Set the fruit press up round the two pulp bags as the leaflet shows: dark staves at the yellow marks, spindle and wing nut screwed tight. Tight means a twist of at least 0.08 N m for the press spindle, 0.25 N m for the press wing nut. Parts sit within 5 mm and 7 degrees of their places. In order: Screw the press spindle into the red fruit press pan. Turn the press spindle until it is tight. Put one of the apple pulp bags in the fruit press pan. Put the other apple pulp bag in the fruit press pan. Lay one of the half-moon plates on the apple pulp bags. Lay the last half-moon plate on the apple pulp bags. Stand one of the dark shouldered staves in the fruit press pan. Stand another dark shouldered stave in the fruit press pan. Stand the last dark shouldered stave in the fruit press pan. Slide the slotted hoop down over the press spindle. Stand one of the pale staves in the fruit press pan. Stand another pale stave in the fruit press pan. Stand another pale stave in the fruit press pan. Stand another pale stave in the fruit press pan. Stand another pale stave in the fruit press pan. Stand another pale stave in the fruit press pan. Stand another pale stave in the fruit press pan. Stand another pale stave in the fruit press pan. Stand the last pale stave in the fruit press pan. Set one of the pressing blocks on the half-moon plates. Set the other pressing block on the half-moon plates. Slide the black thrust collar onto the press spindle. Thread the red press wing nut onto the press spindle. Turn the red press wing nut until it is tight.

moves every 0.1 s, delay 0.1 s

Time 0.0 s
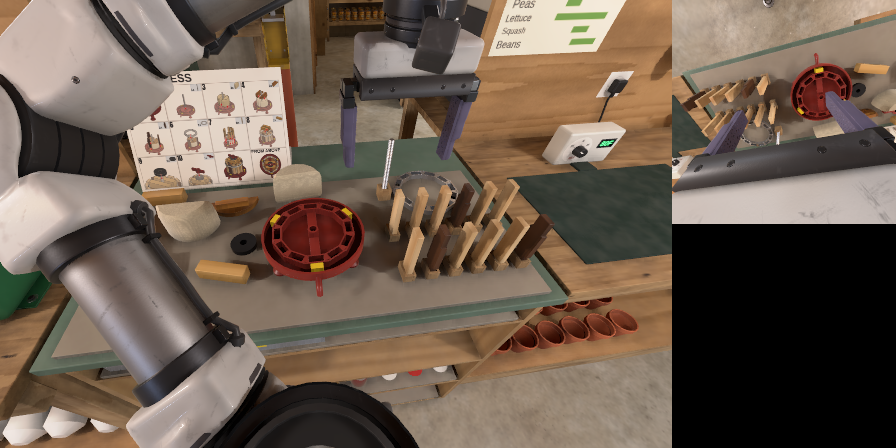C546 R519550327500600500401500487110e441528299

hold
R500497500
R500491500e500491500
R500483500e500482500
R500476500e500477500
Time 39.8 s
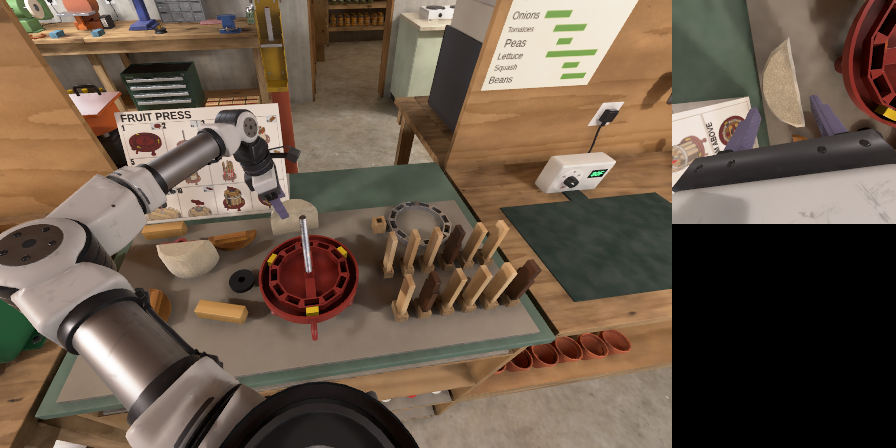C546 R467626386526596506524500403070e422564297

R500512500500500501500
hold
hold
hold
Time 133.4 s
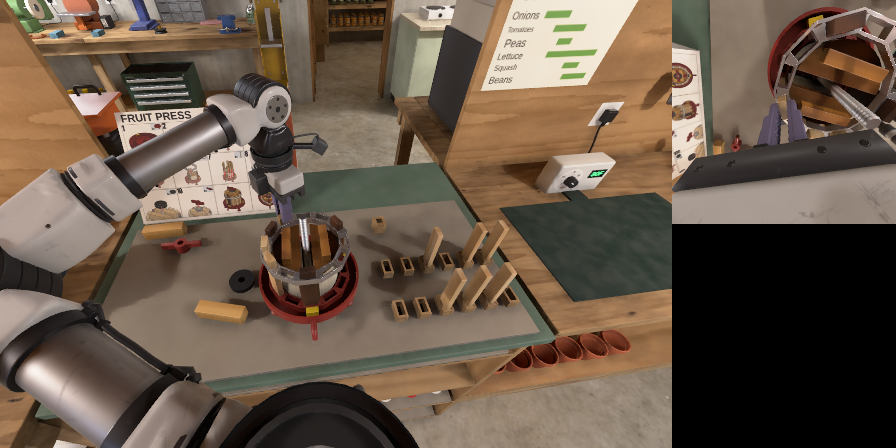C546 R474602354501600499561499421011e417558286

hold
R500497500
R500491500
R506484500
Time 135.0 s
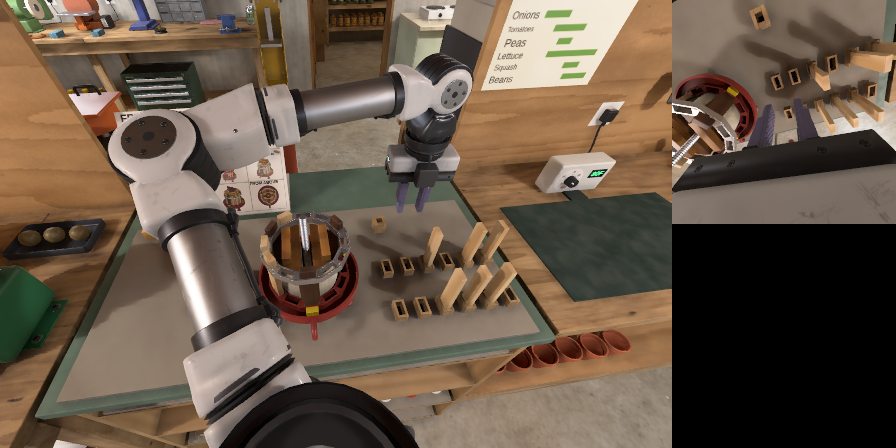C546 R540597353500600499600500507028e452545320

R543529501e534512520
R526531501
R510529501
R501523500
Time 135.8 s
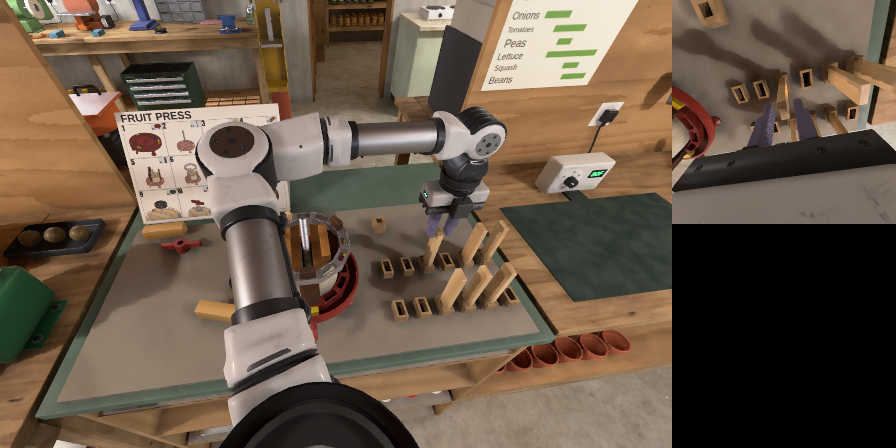C546 R556615353500600499599500513028e468554331

hold
hold
hold
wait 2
R500485499
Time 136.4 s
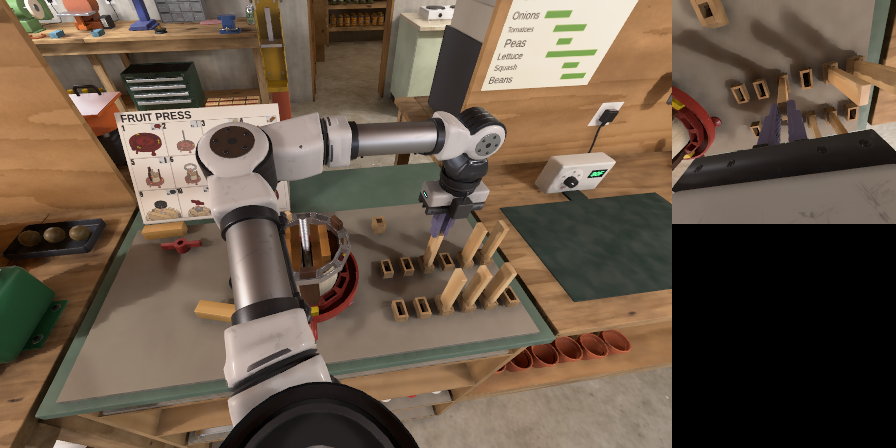C546 R556615353500600499599500513011e468554331

R499468499
R494453496
R487446491500499500500
R476447484500496500500
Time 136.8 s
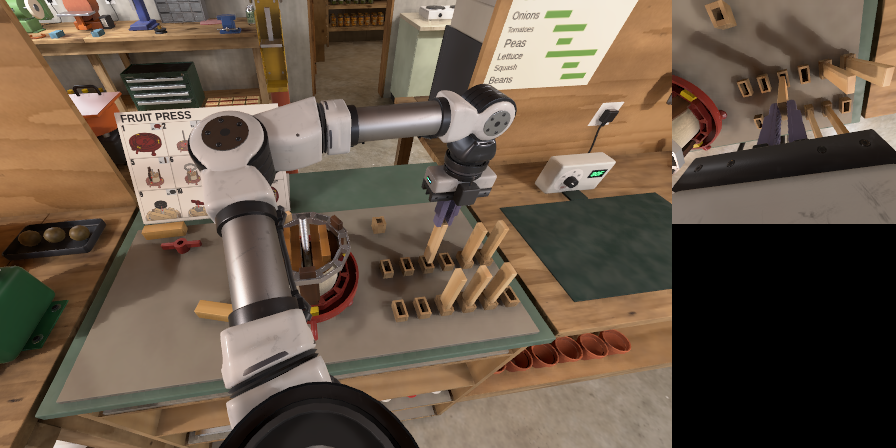C546 R555603352500600499599500513011e467548329

R466454479500491500500
R458462476500483500500e463483471
R453468474499477500500e460497474
R449473474499472500500e458500470
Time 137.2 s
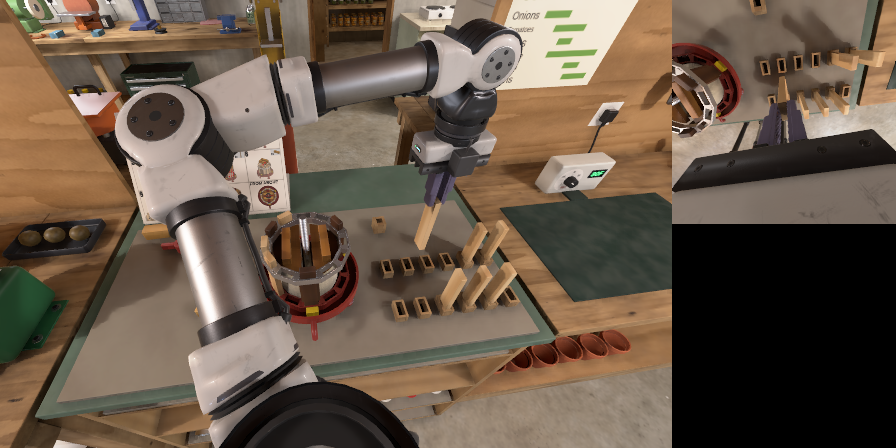C546 R542583345501600500597499526011e456538319

R447477475499469501500e458494462
R445480475499468501500
R444482476499467500500
R442483478499468500500
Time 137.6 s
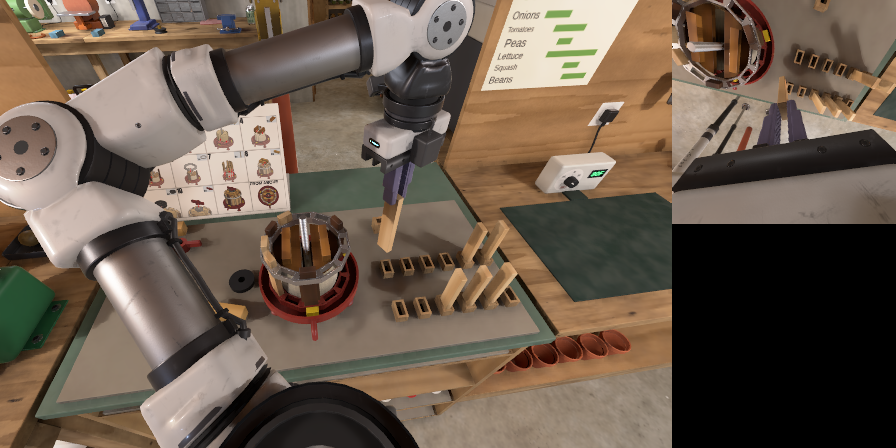C546 R520573335501600500577499564011e438537303

R441484480499470500500e467499445
R441487482499476501500
R442492484500484501500e475507446
R449501486500492500500e479513454
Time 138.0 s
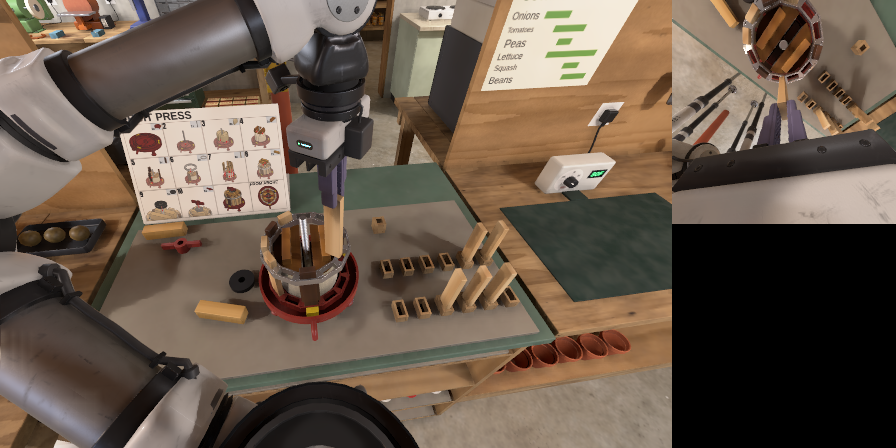C546 R496566326501600500545499589011e423536280

R459510490499497500500
R476515495
R490516499
R497510500
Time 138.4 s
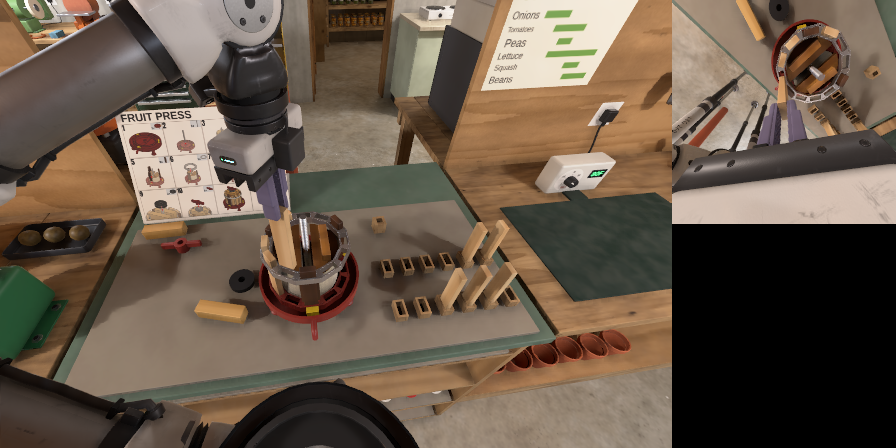C546 R480568322501600500538499592011e416542266

hold
hold
hold
hold
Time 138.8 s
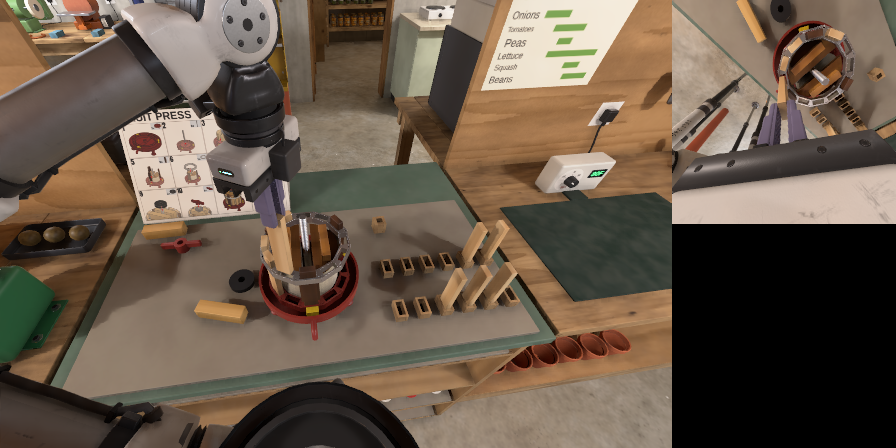C546 R478571322501600500538500592011e415543265

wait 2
R500504500501500500500
R500508500501500499500
R499511500501500499500
R499515500
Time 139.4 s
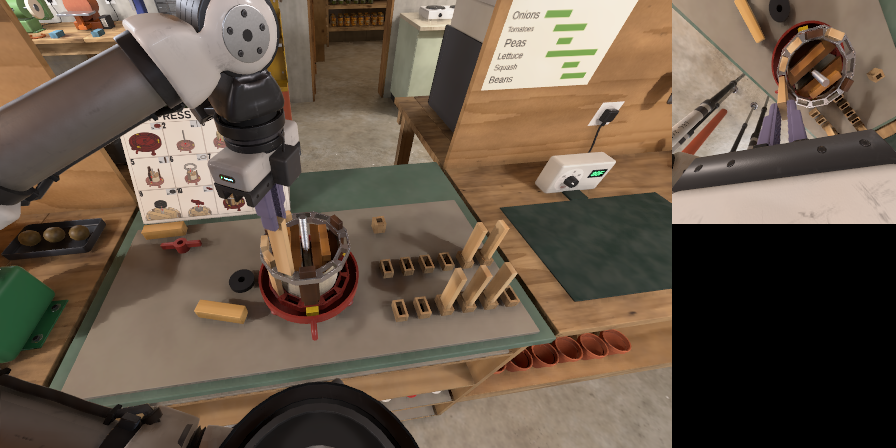C546 R478573322502600501538499592011e415544265

R500527500e497505493
R500538501e497502488
R499544500
R500543500
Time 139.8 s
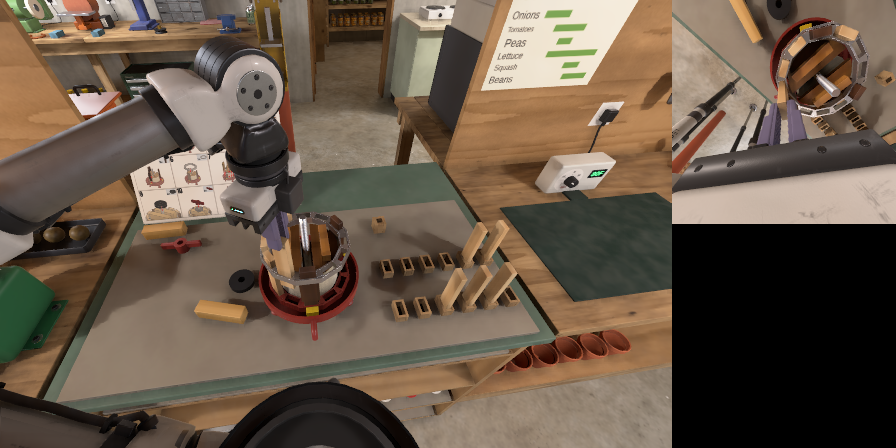C546 R478586322501600501538499592011e413547262

R500535500
R500524500
R500517500
R500514500
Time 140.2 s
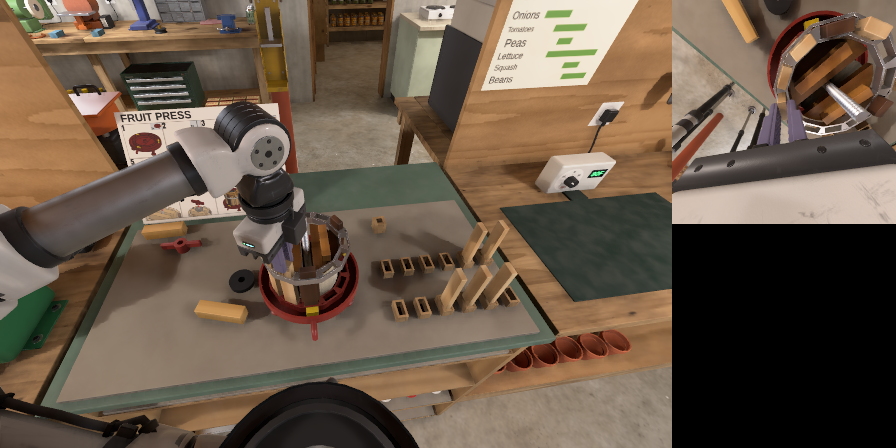C546 R478599322502600501539498592011e411552261

R500508500
hold
hold
R500500500
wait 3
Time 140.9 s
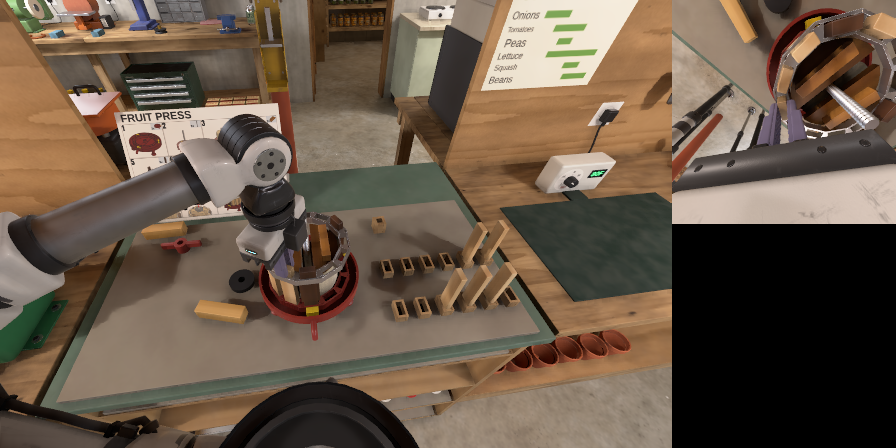C546 R478602322502600501539498592011e411553261

R500500500500500500510
R500500500500500500509
hold
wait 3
R500498500
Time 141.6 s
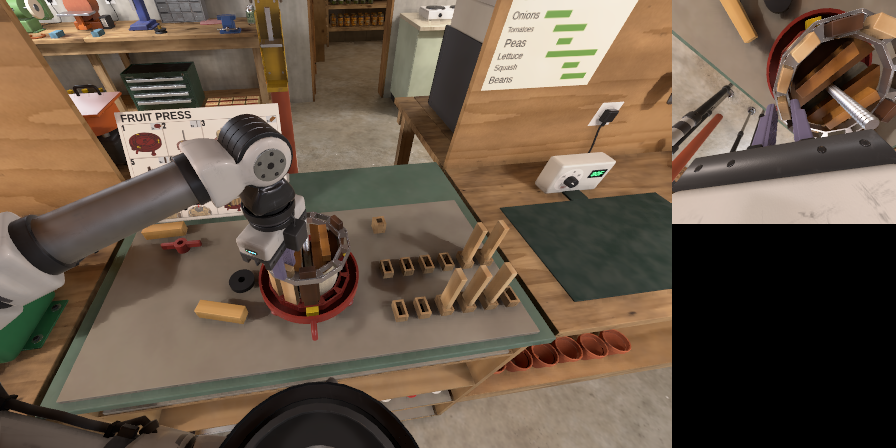C546 R478602322502600501539498592020e411553261

R500494500
R503487501
R513479501
R529476502500504500508
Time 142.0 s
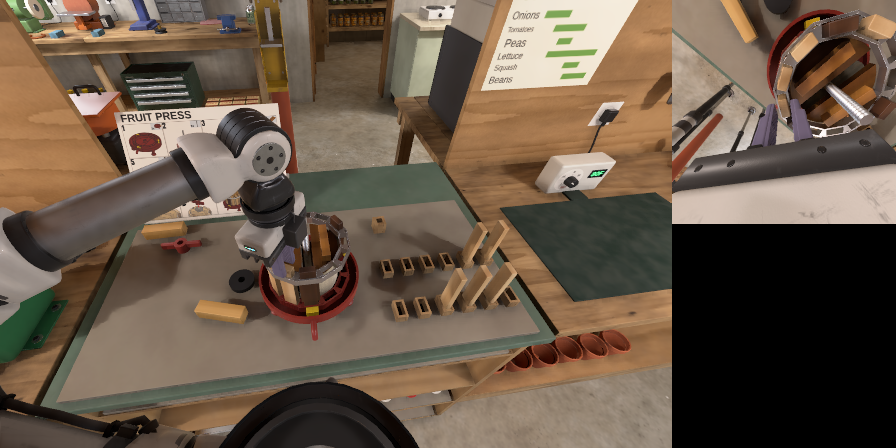C546 R479599322502600501539498592020e411552261

R548482503499513501500
R561491503499523501500
R566499503500531500500e529491565
R567504503500535500500e535497568
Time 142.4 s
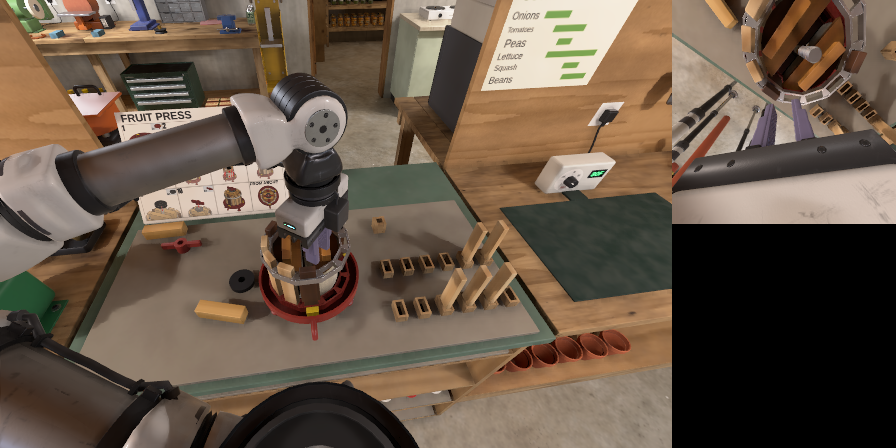C546 R496592323501600500554499584028e419543277

R568506504500537500500e543499568
R568507504500537500500e549500564
R568508504500536499500e555515565
R567511504500532499500e558521560
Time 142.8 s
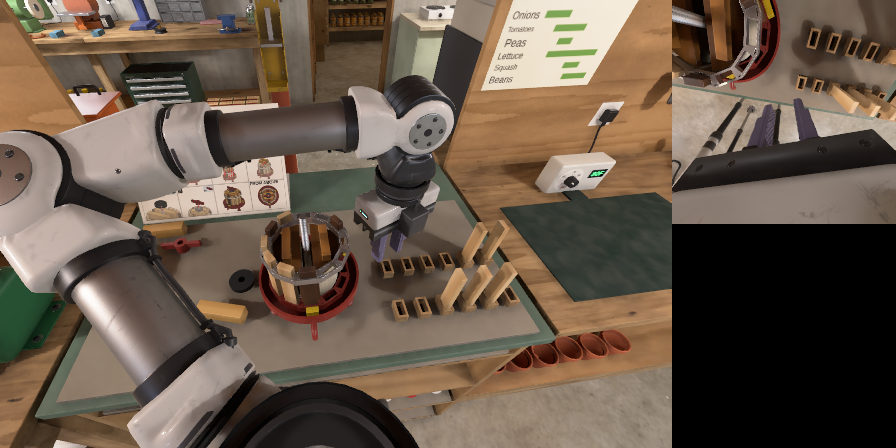C546 R524594324500600500589500546028e436542305

R566516504499522499500e561515549
R560521504500512500500e558508536
R546527503
R530531502
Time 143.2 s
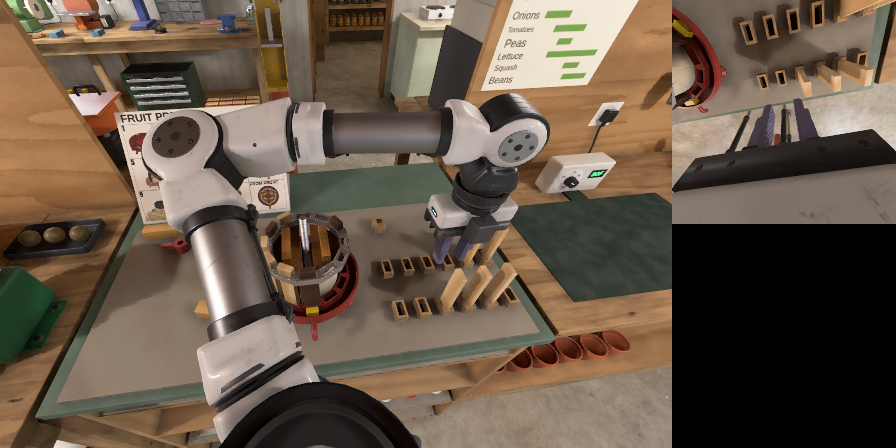C546 R551600325500600499599501514028e461548326

R513530502500500499500
R503525501
R499518501
R500511500500500499472
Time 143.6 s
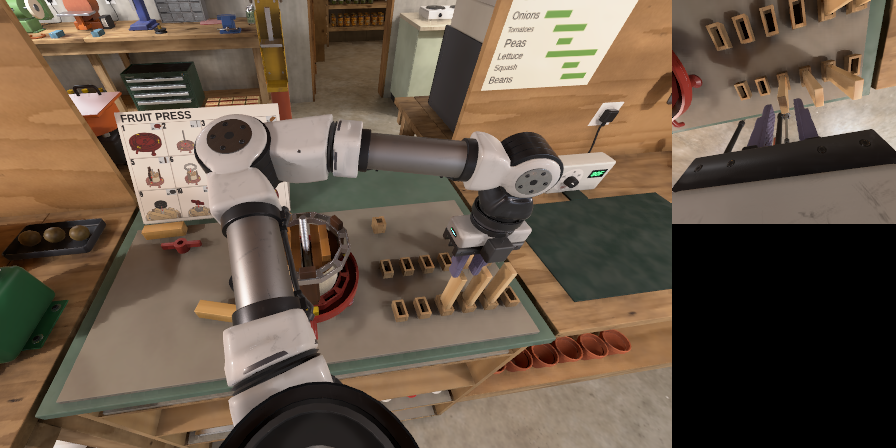C546 R559612325500600499599500513028e469552331

R500505500
hold
hold
hold
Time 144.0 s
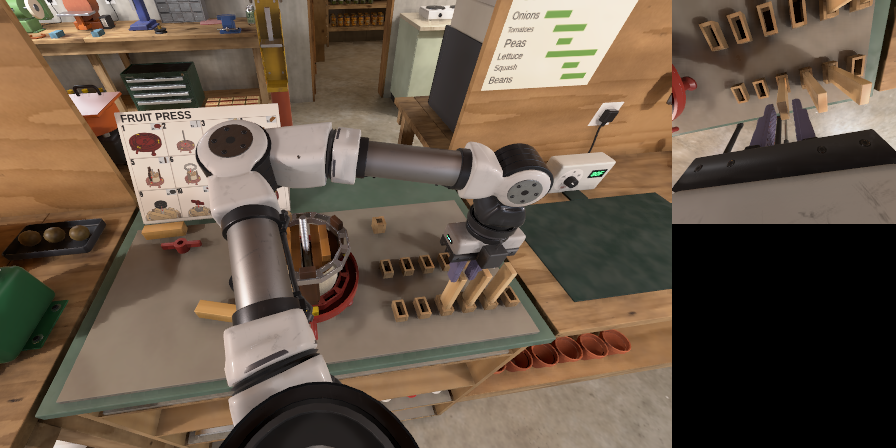C546 R559615326501600499599499513017e468553331

hold
hold
hold
R500485500
R499468500
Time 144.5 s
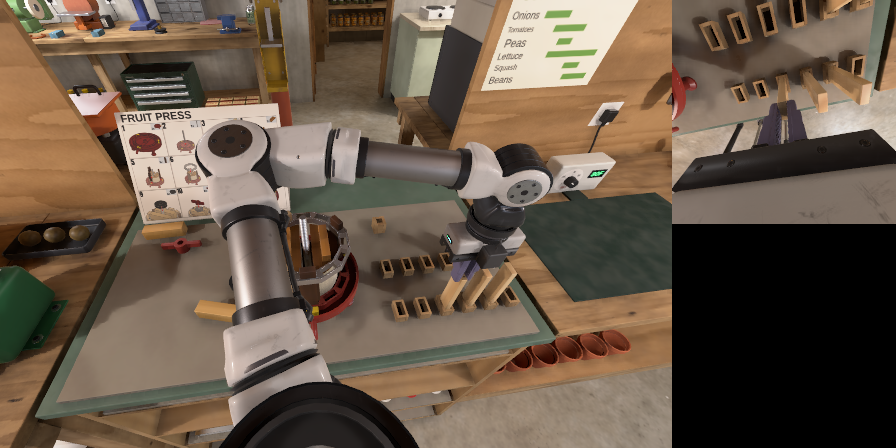C546 R559614326501600499599500513011e468553331

R494452502
R486446505500501500500e489481488
R475446510500506500500e480487486
R465451514500513501500e474494486
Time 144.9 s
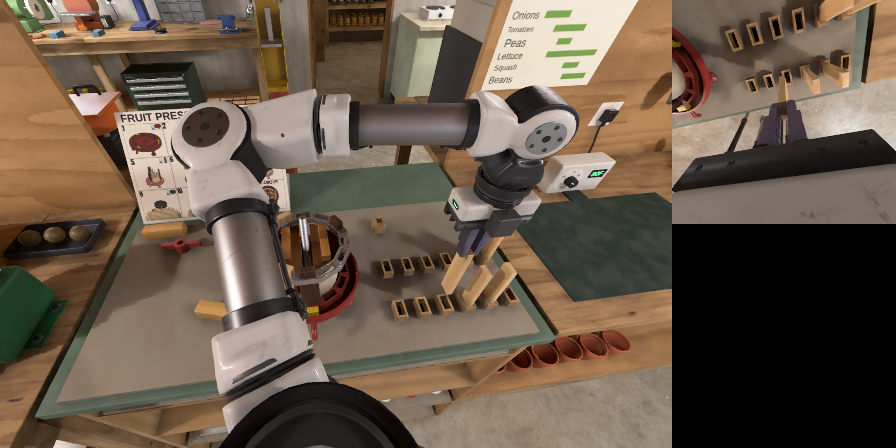C546 R555594327501600499599499511011e466546327

R458459517500523501500
R455467518500531501500
R455473518500536501500e470501482
R455477518500538500500e470490475
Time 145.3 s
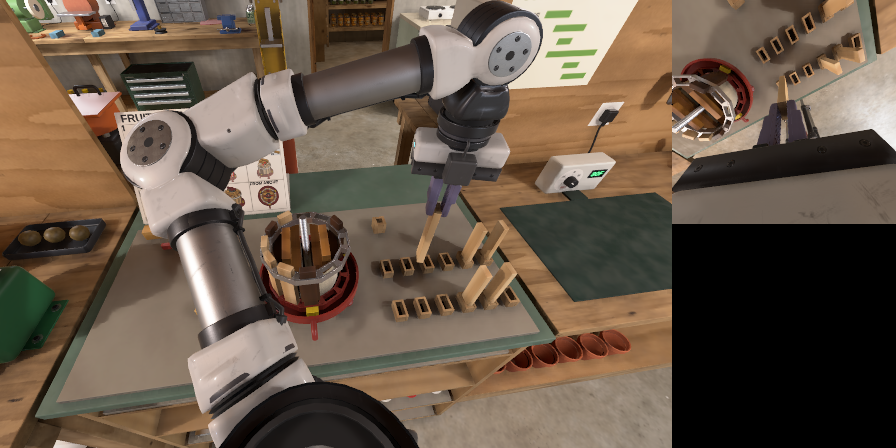C546 R538578335501600499597499476011e454546322

R456480518500539500500e472489474
R456482518500539501500e475495478
R456484519500538501500e478496479
R456484519500538500500e480495478
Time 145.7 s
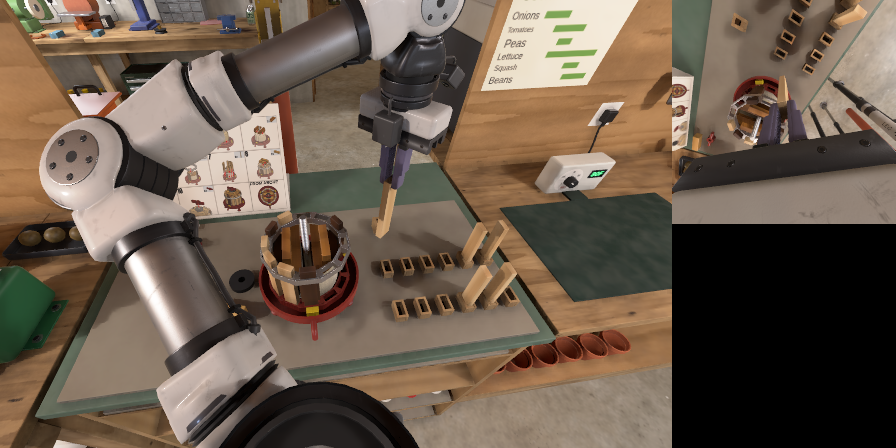C546 R520570342500600499570499428011e443544312

R455486518500538500500e481492475
R453487519501537501500e483493476
R450491521501528501500e484492476
R449497521500518501500e485499480
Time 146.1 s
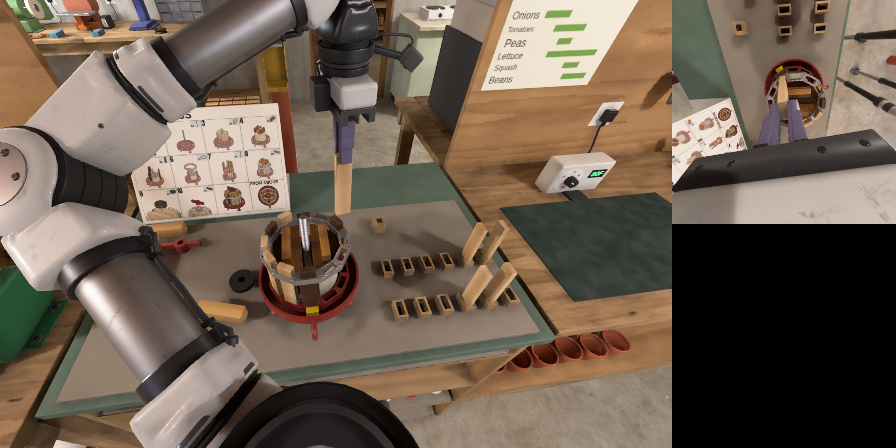C546 R500564351500600500524500403011e434541303

R455508518500509500500e486504484
R466518514e488502484
R481520508e492500488
R493517503
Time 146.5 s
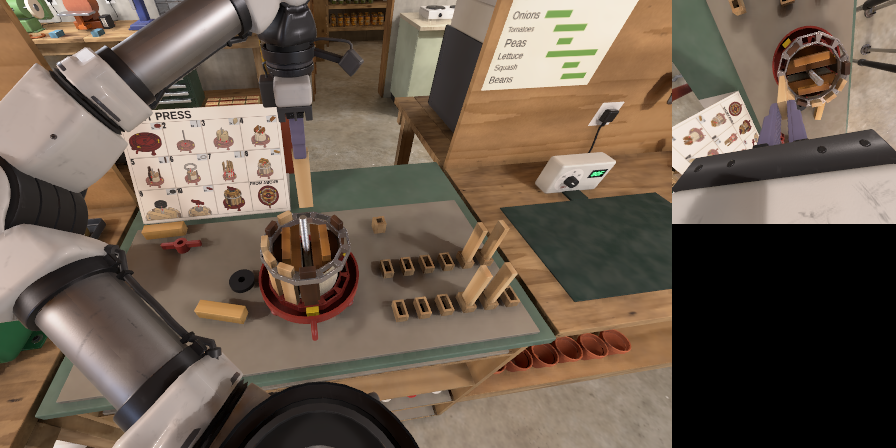C546 R484568357501600499513499401011e428541295

R499510501
hold
hold
hold
hold
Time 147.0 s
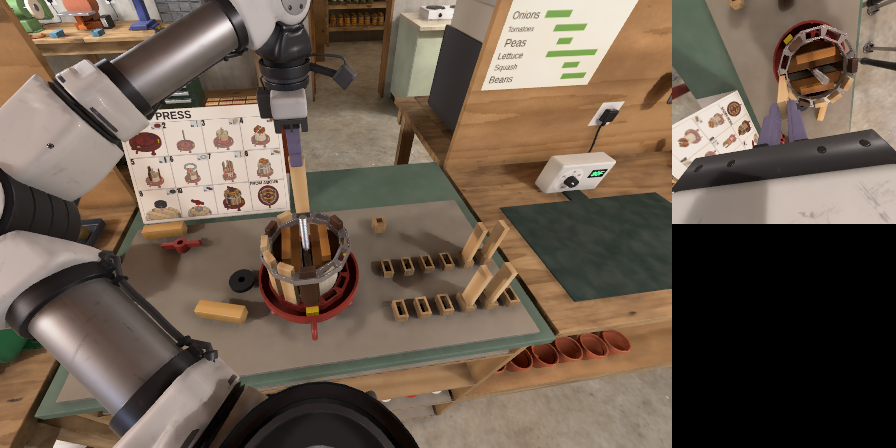C546 R483571358501600500513500401011e427542293

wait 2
R501503500499500501500
R501507499
R501512500
R500516500
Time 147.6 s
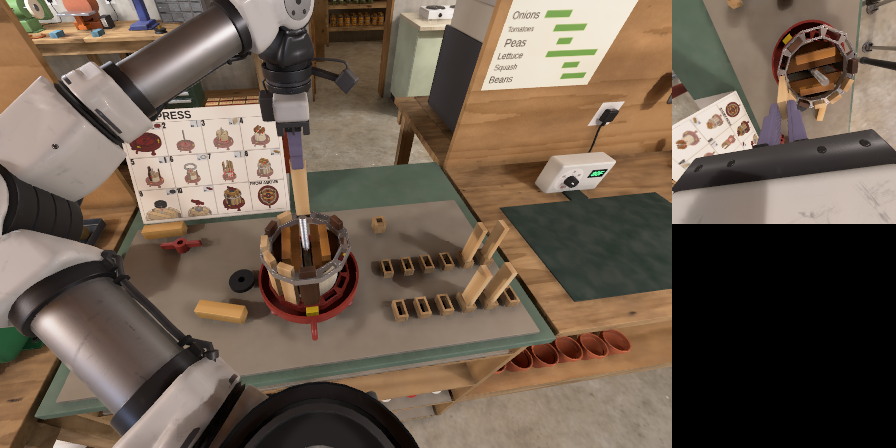C546 R483573358500600499513499401011e427542294

R500527500
R499538500
R499545500
R499543501
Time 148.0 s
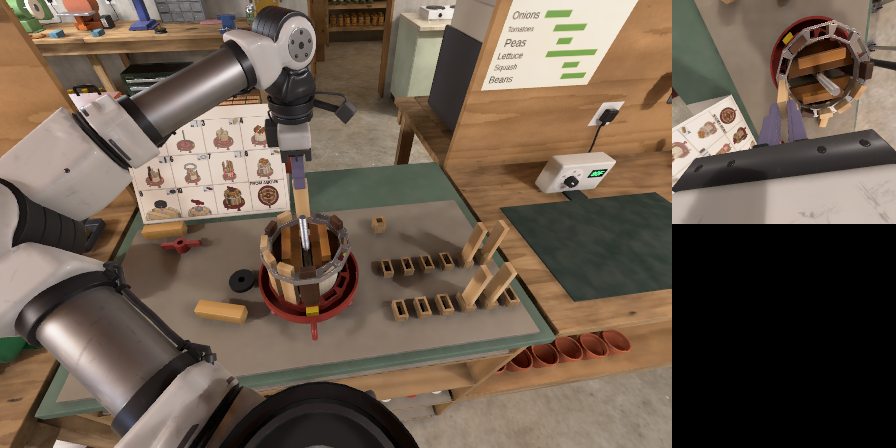C546 R483586358500600499513499401011e425548294

R500534500
R500524500
R500518500
R500514500
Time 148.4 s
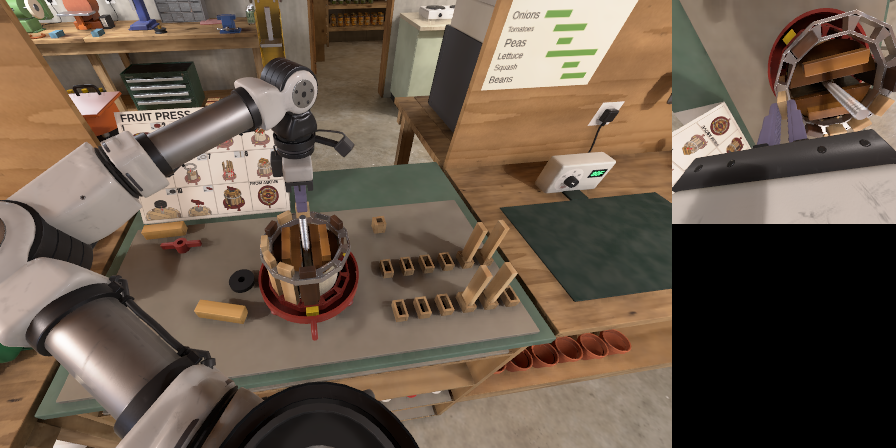C546 R483599358500600499513499401011e422555294

R500508500
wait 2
R500501500500500500510
R500501500499500500509
hold
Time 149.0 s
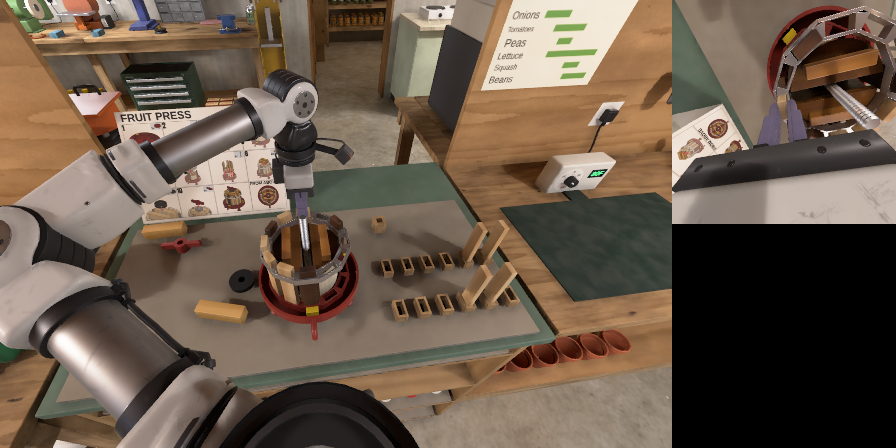C546 R483602358500600499513499401011e421556294

hold
hold
hold
R500493500
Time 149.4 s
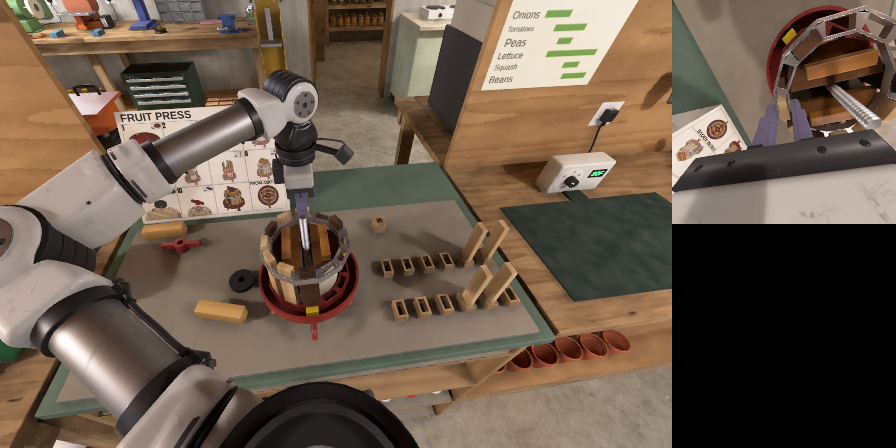C546 R483602358500600498513498401020e422557294

R500482500
R506474498
R515473495
R530478490500506500508
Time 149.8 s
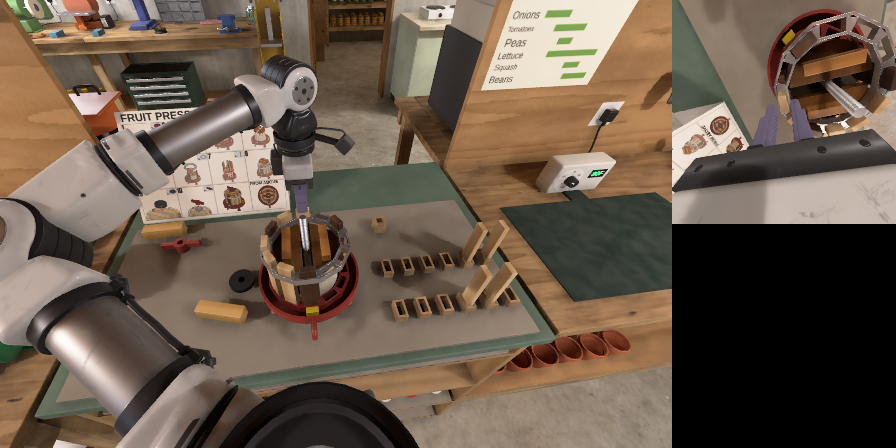C546 R483598358500600498513498401020e423553294

R545486485500515500500
R554494482500525500500
R554499482500533500500
R552502483500537499500
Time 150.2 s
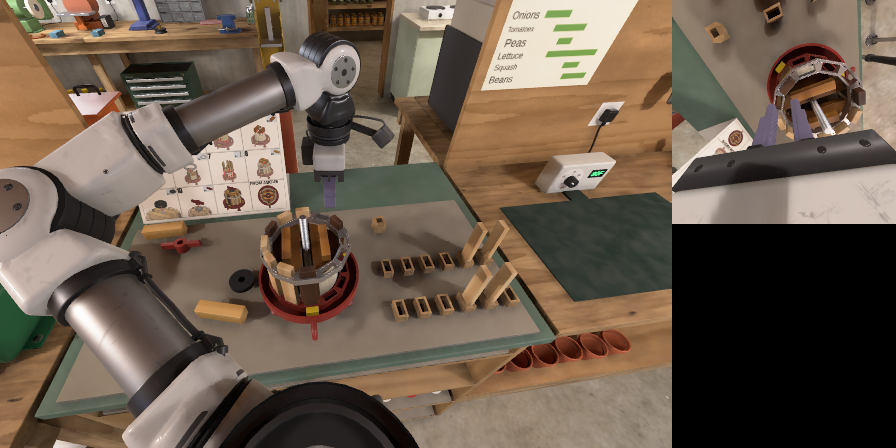C546 R498590353499600498498498400020e429549301

R551504483500538499500
R551505484500538499500
R551506483500538499500
R551506483500538499500
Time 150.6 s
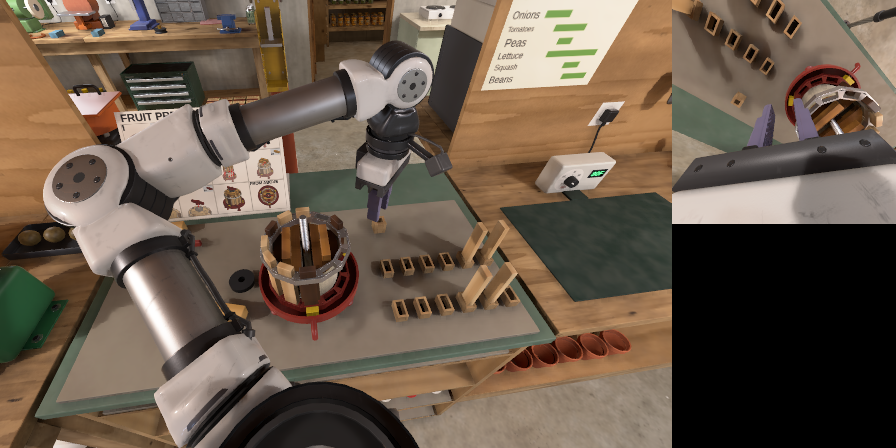C546 R522591344499600499442499418028e440551314

R551507483500538500500e537497525
R552508483500536500500e540489521
R554509482500534500500e544494522
R556512481500527499500e549502523
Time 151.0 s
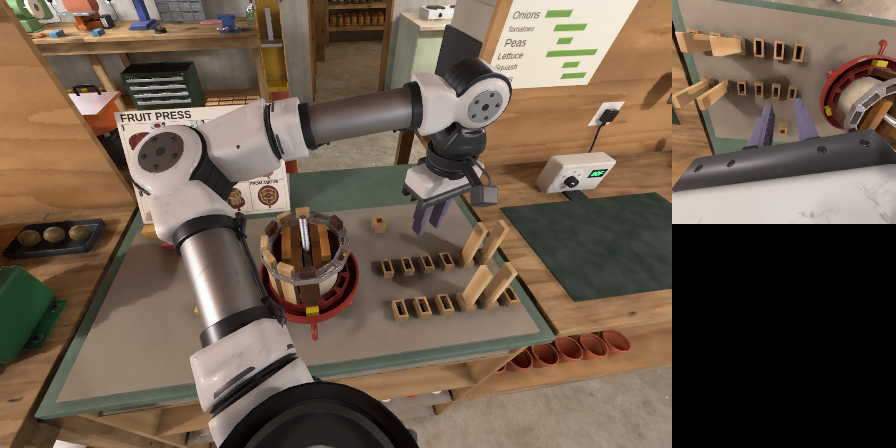C546 R543594337499600500408499461028e456551324

R557517481500516499500
R550523484500507499500
R537528488
R521530494
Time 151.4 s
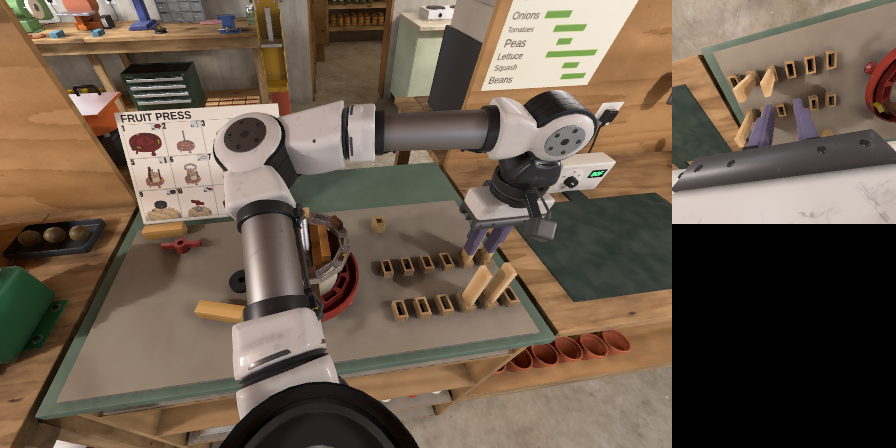C546 R566601329499600500401499487028e476552333

R508528498
R501523500
R500516500
R500509500500500500472
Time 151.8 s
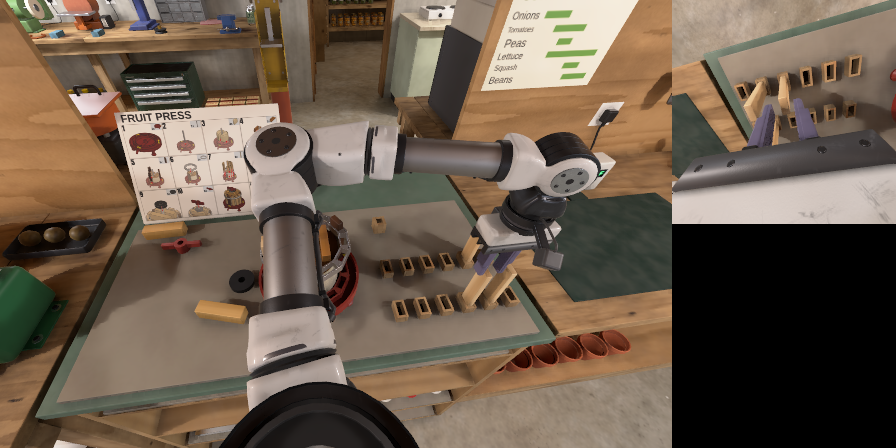C546 R572613327500600499401500487028e482557335

hold
hold
hold
hold
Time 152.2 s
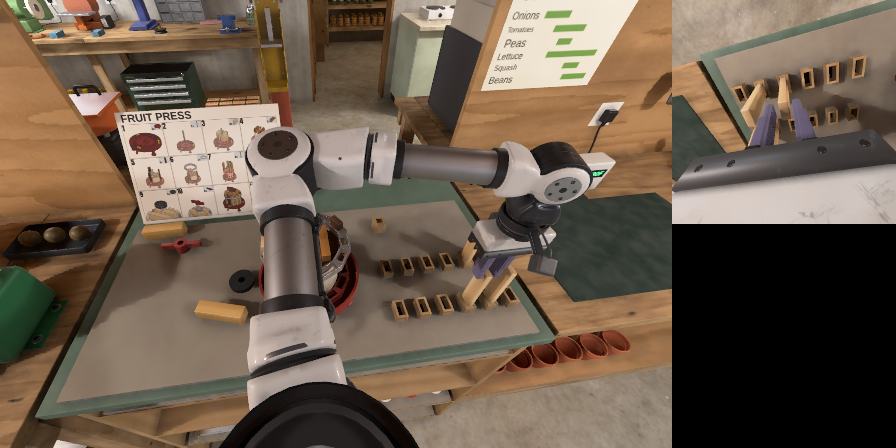C546 R572615327500600500401500488017e482558336

hold
hold
hold
R500485500
R498469501
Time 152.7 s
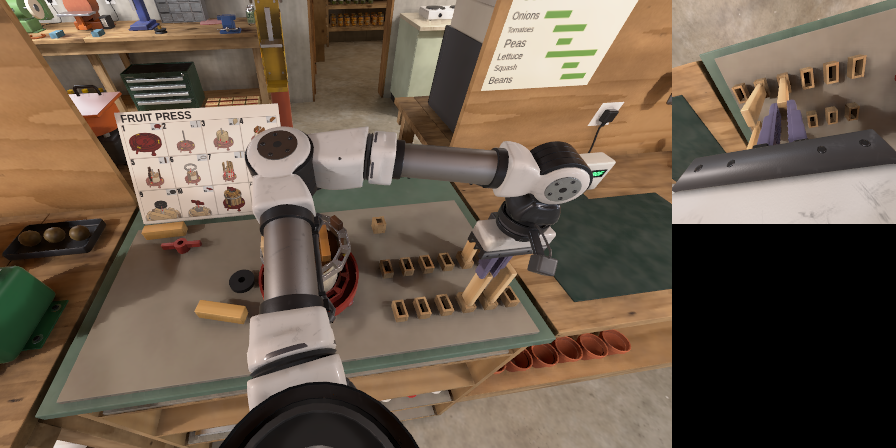C546 R572615327500600499401500487011e482558336

R490456503500499500500
R480452506500498500500
R468453511500494500500
R458458515500488500500
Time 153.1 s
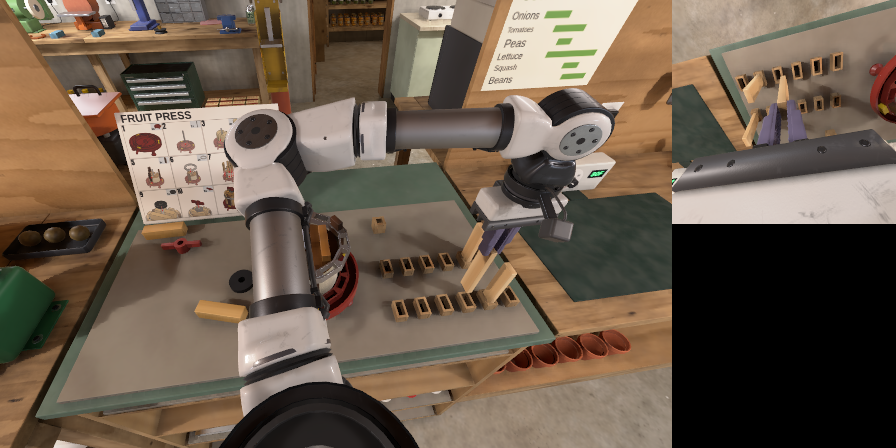C546 R566596329500600500401500485011e478551333

R452463518500480501500
R449467518500474501500
R447470519500471500500
R446472519500470500500
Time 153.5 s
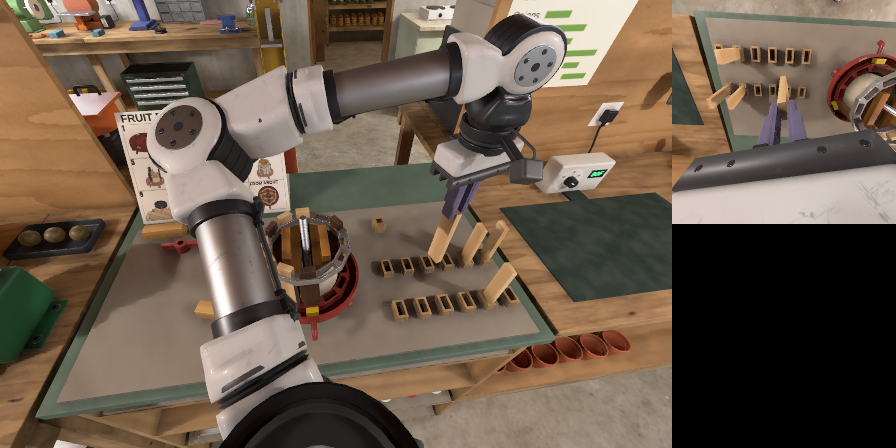C546 R546581337500600500410500456011e461544325

R445474520500470501500
R445475520500470501500
R445477520500470500500
R444479520500471500500
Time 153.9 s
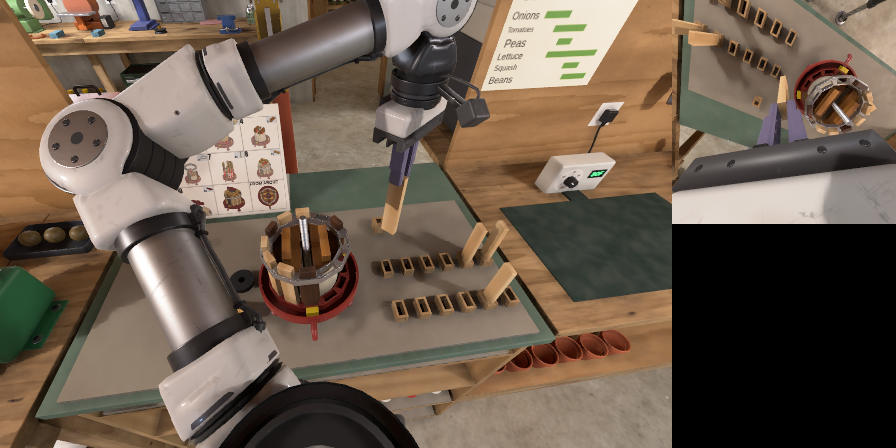C546 R523570345500600500437500422011e446539312

R443484521500479501500
R444491520500487501500
R453504517500494500500
R465515513
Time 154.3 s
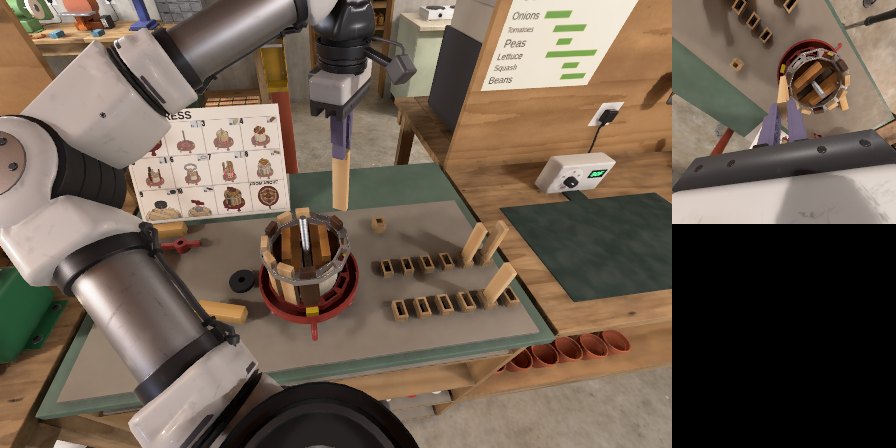C546 R500565354500600500461500408011e436538302

R481519507
R493517503
R499510501
hold
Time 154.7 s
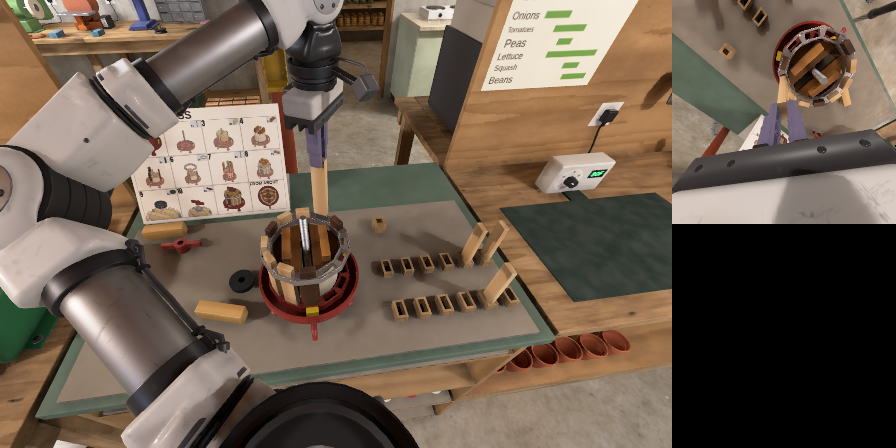C546 R493572357500600500461500408011e430544299

hold
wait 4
R501503499500500501500
R501507499
R501511499
